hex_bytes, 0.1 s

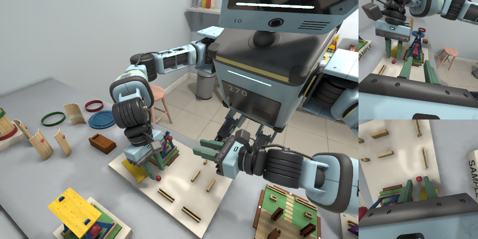R -62 467 308, 28 94 -20, -59 0 -81, 30. L 71 382 333, -77 32 55, 58 2 81, 30. Base. Camera 1326, 1 64 77, 100 -2 0

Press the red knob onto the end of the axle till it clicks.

7F880E81D800800800BA282C84F7D280183E809B91800800800
